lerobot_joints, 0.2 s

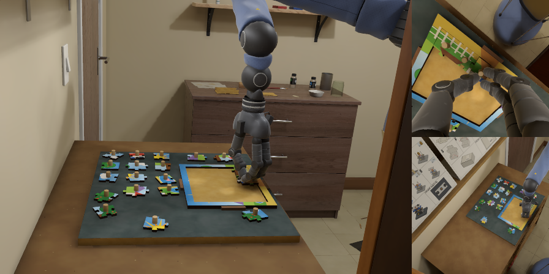R joints 107 31 -120 131 -65 -2 58, 550 -114 59, 0 1 -100, -60 80 1, 3, tips 0 -13 177, 15 15 178, -15 11 178. Torso joints 725. Base. Camera 784 990 510, -10 -95 -30, -99 8 7
{"j1.pos": 107.3, "j2.pos": 31.4, "j3.pos": -119.6, "j4.pos": 130.7, "j5.pos": -64.9, "j6.pos": -2.0, "j7.pos": 58.4, "grip.pos": 2, "thumb_x.pos": 0.0, "thumb_y.pos": -12.7, "thumb_z.pos": 176.7, "index_x.pos": 15.2, "index_y.pos": 15.0, "index_z.pos": 178.1, "middle_x.pos": -15.2, "middle_y.pos": 10.5, "middle_z.pos": 178.3, "t1.pos": 725.2, "forward.pos": 0.0, "left.pos": 0.0, "turn_left.pos": 0.0}

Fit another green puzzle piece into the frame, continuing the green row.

{"j1.pos": 107.1, "j2.pos": 31.4, "j3.pos": -119.6, "j4.pos": 130.8, "j5.pos": -64.9, "j6.pos": -2.3, "j7.pos": 58.7, "grip.pos": 1, "thumb_x.pos": 0.0, "thumb_y.pos": -11.1, "thumb_z.pos": 175.8, "index_x.pos": 15.2, "index_y.pos": 13.9, "index_z.pos": 178.1, "middle_x.pos": -15.2, "middle_y.pos": 10.6, "middle_z.pos": 178.3, "t1.pos": 725.2, "forward.pos": 0.0, "left.pos": 0.0, "turn_left.pos": 0.0}
